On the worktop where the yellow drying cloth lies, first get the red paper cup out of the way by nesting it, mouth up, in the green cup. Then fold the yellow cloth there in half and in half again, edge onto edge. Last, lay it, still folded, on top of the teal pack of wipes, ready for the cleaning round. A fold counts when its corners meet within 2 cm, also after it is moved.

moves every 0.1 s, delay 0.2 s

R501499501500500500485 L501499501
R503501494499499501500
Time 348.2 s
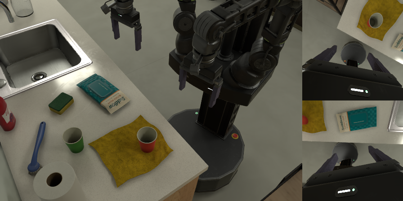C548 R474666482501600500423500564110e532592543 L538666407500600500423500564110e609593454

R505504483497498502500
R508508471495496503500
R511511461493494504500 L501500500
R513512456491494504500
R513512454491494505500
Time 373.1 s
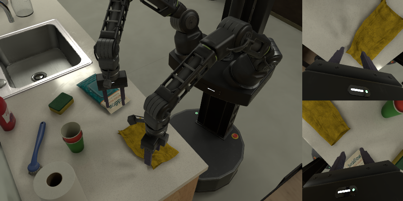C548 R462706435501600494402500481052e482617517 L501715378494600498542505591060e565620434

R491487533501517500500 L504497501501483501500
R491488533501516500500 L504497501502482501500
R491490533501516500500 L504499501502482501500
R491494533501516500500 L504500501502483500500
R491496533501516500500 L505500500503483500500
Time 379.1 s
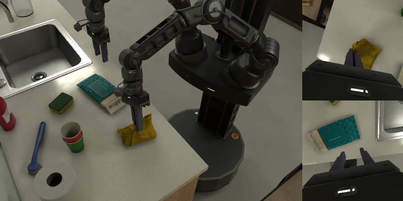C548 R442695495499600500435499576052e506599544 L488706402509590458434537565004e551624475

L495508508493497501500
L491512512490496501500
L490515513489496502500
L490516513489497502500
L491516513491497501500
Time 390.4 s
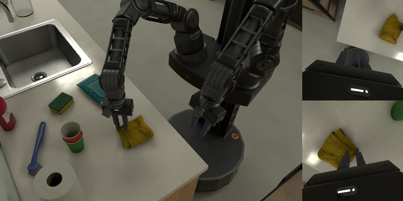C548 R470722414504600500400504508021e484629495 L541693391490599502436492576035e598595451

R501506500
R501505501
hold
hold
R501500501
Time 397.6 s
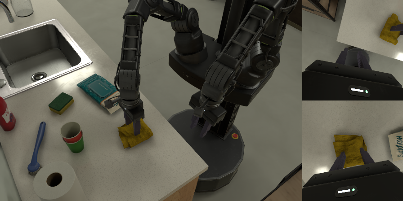C548 R481721412500600500442500581052e492622492 L541693391490599502436492576035e598595451

R500504501
hold
R500501501500500500496
hold
hold
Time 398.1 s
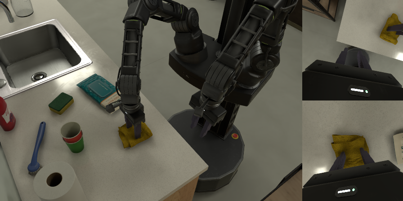C548 R482725412500600500441500581052e491624490 L541693391490599502436492576035e598595451

hold
R500501501500500500496
hold
R501501501500500500496
hold
R501501502500500500496
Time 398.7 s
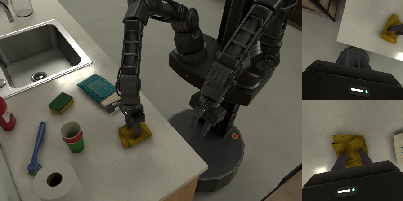C548 R481725412500600500441500581045e491624490 L541693391490599502436492576035e598595451

hold
R500502501500500500496
hold
R500501501500500500496
hold
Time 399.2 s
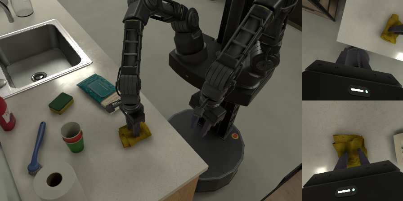C548 R482725412500600500441500581036e491624490 L541693391490599502436492576035e598595451

R500501502500500500496
hold
R501502501500500500496
hold
R501501501500500500496
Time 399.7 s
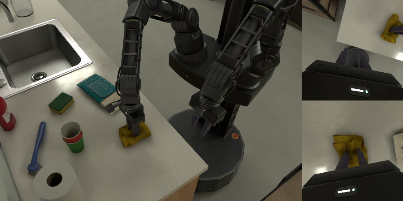C548 R481725412500600499441501581029e491624490 L541693391490599502436492576035e598595451

hold
R500502501501500500496
hold
R501501502500500500496
hold
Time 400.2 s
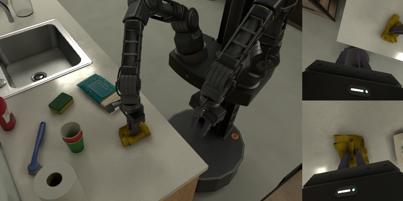C548 R482725412500600500441500581020e491624490 L541693391490599502436492576035e598595451

R500502502500500500496
hold
R501502501500500500496
hold
R500502502500500500497
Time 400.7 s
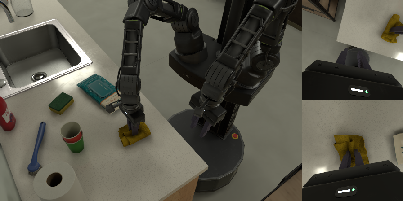C548 R481725412500600500441500581015e491624490 L541693391490599502436492576035e598595451

hold
R500502502500500500497
R501502502500500500497
R501502501500500500497
hold
R500502502501500500497
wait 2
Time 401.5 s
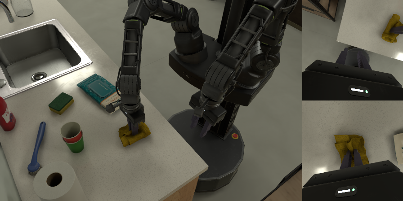C548 R482725412500600499441500581010e491624490 L541693391490599502436492576035e598595451

R500497502
R500492502
R501487501500500500497
R501483500
R501484501
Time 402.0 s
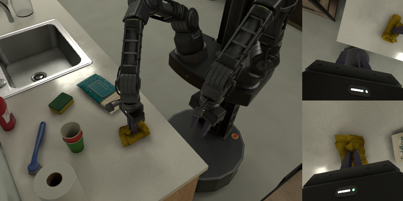C548 R481723412500600500441500581008e491624491 L541693391490599502436492576035e598595451

R501488501
R500493501
R500497501
hold
hold
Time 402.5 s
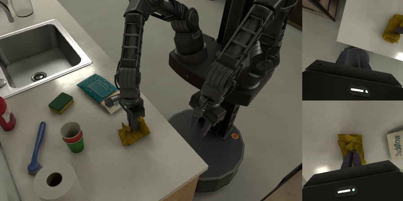C548 R481717412500600500441500581008e492621492 L541693391490599502436492576035e598595451

hold
hold
R500500501
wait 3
R502501499502500502500
R504504496504500503500
R506506494505500504500
R507507493506500505500
R505508493505500504500
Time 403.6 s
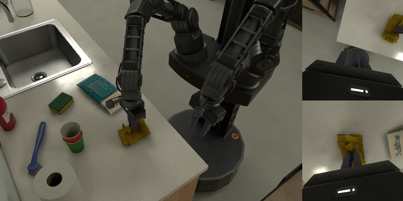C548 R482718411498600503441496581008e494623489 L541693391490599502436492576035e598595451

R504508495504500503500
R503507498
R501506499500500500514
R500504501
R499501503500500500529
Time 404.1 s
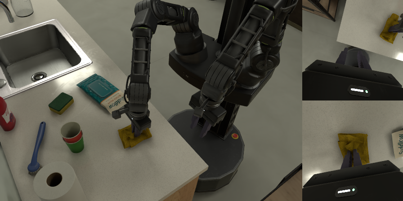C548 R484722408492599512442486580008e498628481 L541693391490599502436492576035e598595451

R498499505
R497498507500500500540
R496498507499500500533
R495498508500500500538
R495498508e494500506
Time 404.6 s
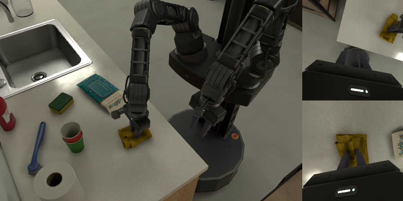C548 R483723409492599512442486580027e497628482 L541693391490599502436492576035e598595451

R496498508500500500535
R496498508
R496498507
R497499506
R498499505
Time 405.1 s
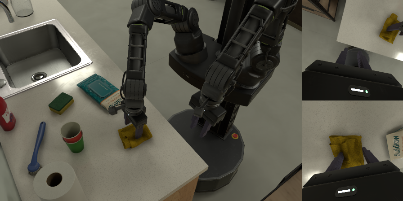C548 R481723413492599511442486580072e495626485 L541693391490599502436492576035e598595451

hold
R499499502
hold
hold
R499498503
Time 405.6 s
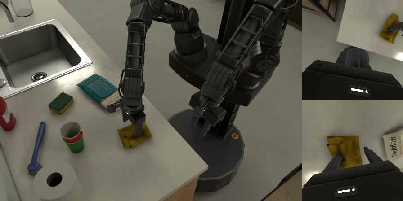C548 R479722415492599511442486580080e494625487 L541693391490599502436492576035e598595451

R497497506
R494497509
R493498511
R492499512
R491499512
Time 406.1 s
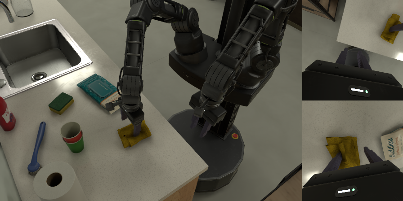C548 R478722416492599511442486580080e493624488 L541693391490599502436492576035e598595451

R491499512
R492499512
R493499510
R494500508
R497500505
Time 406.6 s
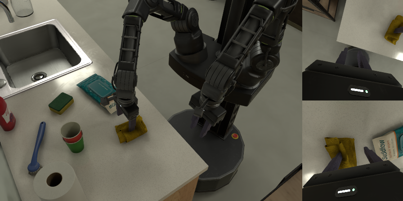C548 R473722422492599511442486580080e492621493 L541693391490599502436492576035e598595451

hold
hold
R503498497
R506498493
R508497490
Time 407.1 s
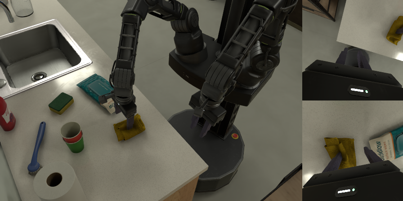C548 R471722425492599511442486580080e491621494 L541693391490599502436492576035e598595451

R509495489
R509491489499500500500
R507487491498500499496
R503483496496500498500
R498481501495500497500
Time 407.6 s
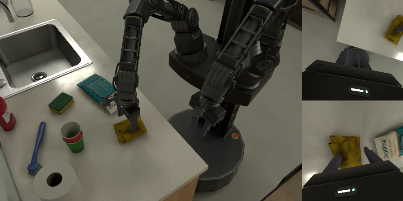C548 R475720420492599511442486580080e493622491 L541693391490599502436492576035e598595451

R490484506493500495500
R484488509492500495500
R484492510493500495496
R488495508495500496500
R493497505497500498496
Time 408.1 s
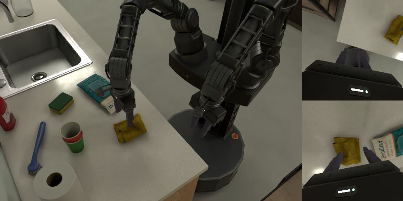C548 R471711420499600500441499581076e491618499 L541693391490599502436492576035e598595451

hold
R501499501500500500496
hold
R501500500500500500496
hold
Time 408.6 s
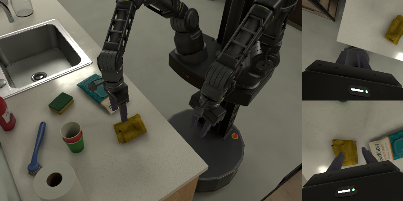C548 R468710422503600495441505581065e489617504 L541693391490599502436492576035e598595451

R500499501500500500496
hold
R501499501500500500496
hold
R501499501500500500496
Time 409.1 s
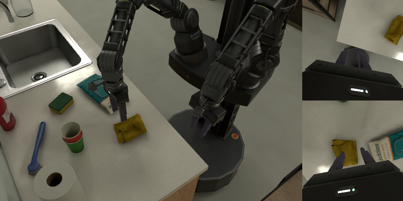C548 R468710422503600496441505581056e488617503 L541693391490599502436492576035e598595451

hold
R500500500500500500479
R499504499500503500500
R498508497500507500500
R496512495500509500500
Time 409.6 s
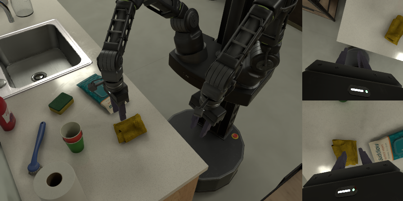C548 R468710422503600496441505581040e488617503 L541693391490599502436492576035e598595451

R494515494500511500500
R496518496500509500500
R498518497500506501500
R499516499499503501500
R500514500499501500500e494508499
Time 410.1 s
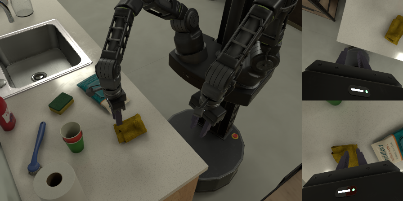C548 R465718419503600496455505589027e487621499 L541693391490599502436492576035e598595451

R500512501
R501508501500500500491
R501504500
R501501499500500500490
R501501499500500500490
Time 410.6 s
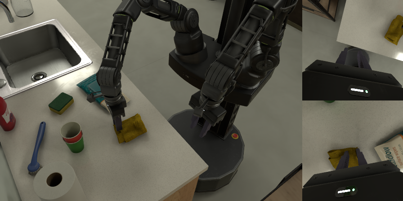C548 R465725419502600495458505590027e486624498 L541693391490599502436492576035e598595451

R502501499500500500491
R502501498500500500493
R503501497500500500495
R503501497
R503502498
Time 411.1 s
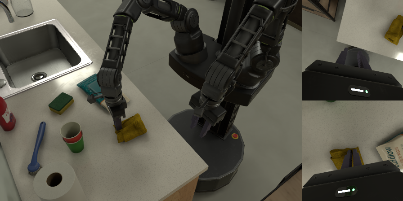C548 R465725418502600495458506590007e486625497 L541693391490599502436492576035e598595451

R502502499
hold
R501502500500500500490
hold
hold
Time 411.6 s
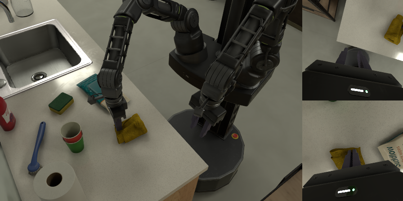C548 R466725417502600495458506590004e486625496 L541693391490599502436492576035e598595451

R501499501
R501495502
R500493503
R499492505
R498494507
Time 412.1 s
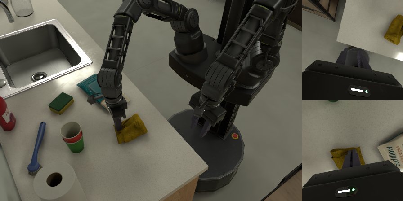C548 R466725416503600495458506590003e486625496 L541693391490599502436492576035e598595451

R496496508
R496498508
R497499507
hold
hold
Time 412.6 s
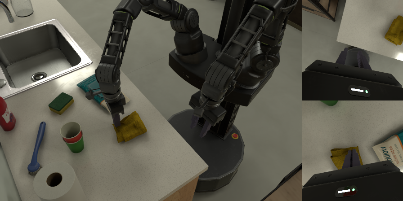C548 R464722420502600495458506590003e486623499 L541693391490599502436492576035e598595451

hold
hold
R500501501
R500503502
R499504503
R499503503500500501510
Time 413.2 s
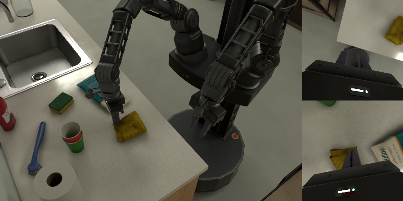C548 R464722420503600495458506590003e486623499 L541693391490599502436492576035e598595451

hold
R501500501500500500500
hold
hold
hold
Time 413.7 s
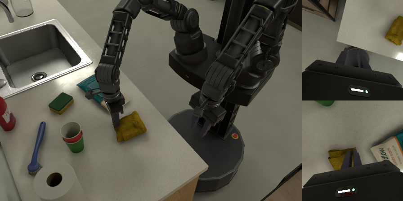C548 R463724421502600495458505590013e486623500 L541693391490599502436492576035e598595451

hold
R499498503
R498496506
R498492507
R499488507
R503484505
R508482502501500501500
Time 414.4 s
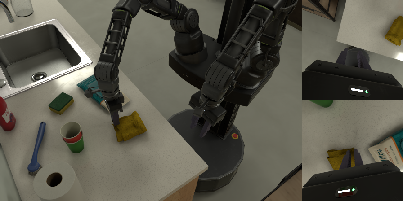C548 R462722423502600495458505590013e486622501 L541693391490599502436492576035e598595451

R514483498503500501500
R519485496503500501500
R518487497503500501500
R515490498502500501500
R509495499
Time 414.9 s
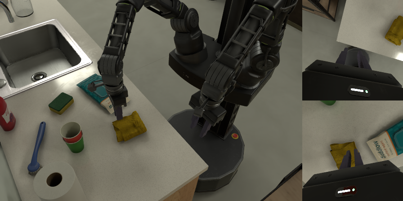C548 R467714423501600498458502591013e489617502 L541693391490599502436492576035e598595451

hold
R501499501
hold
R501499501500499500538
R502500501500496500500
R503500501500491501500
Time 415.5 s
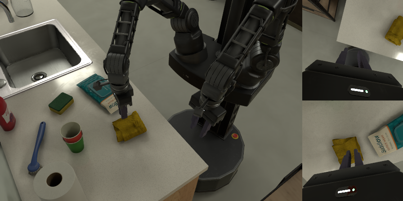C548 R471711422500600500458500591013e491616501 L541693391490599502436492576035e598595451

R505501502501487501500
R506501502501484501500
R507501502500482502500
R507500502500481502500
R507501502501481501500
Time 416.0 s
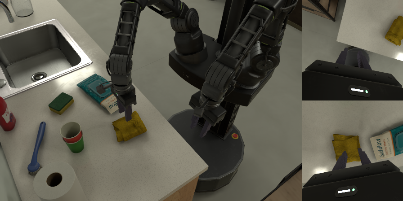C548 R473712423498600500438499579045e491616501 L541693391490599502436492576035e598595451

R506501501501481501500
R507501502500481501500
R507501502500481502500e497500504
R507500502500481502500
R507501502501482501500
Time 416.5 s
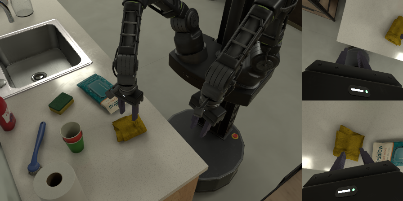C548 R477713424496600500414496551051e491615502 L541693391490599502436492576035e598595451

R507501502501482501500
R507501501500481502500
R507500501500481502500
R507501502501481501500
R507501502501481501500
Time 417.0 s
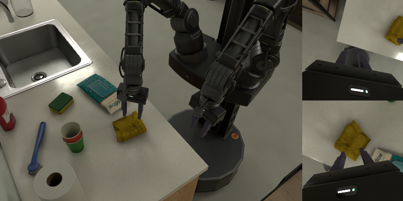C548 R480713424493600499402493517051e490615504 L541693391490599502436492576035e598595451

R507501502500482501500
R506501502500482502500
R506501502500481502500
R507501501500482501500
R507501501501483501500
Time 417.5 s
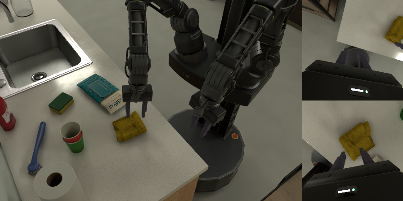C548 R483714425491600497402491485051e490614505 L541693391490599502436492576035e598595451

R506500501501486501500
R504500501500489501500
R502500501
R501500501500498500500
hold
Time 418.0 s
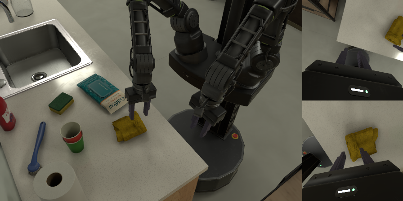C548 R486715425491599495411489456051e490614506 L541693391490599502436492576035e598595451

hold
R500505501
R500511501
R499515500
R499517500e493510494
